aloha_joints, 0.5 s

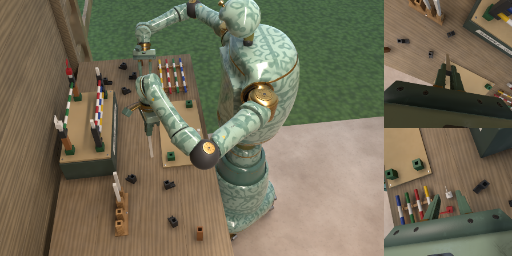R joints 85 70 -90 94 -88 78 -90, 474 -324 113, 5 51 -86, 99 -10 0, 37. L joints 98 45 -72 107 141 -135 -53, 470 219 270, 11 3 -99, 26 -97 0, 11. Torso joints 350. Base. Camera 422 1055 1188, -9 -67 -74, -99 14 0
[1.711, 0.790, -1.259, 1.872, 2.462, -2.360, -0.929, 0.10, 1.484, 1.214, -1.562, 1.646, -1.541, 1.362, -1.562, 0.34, 0.350, 0.000, 0.000, 0.000]

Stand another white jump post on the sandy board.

[1.696, 0.664, -1.226, 1.986, 2.501, -2.348, -1.054, 0.06, 1.505, 1.076, -1.637, 1.056, -1.459, 1.577, -2.072, 0.34, 0.349, 0.000, 0.000, -0.001]
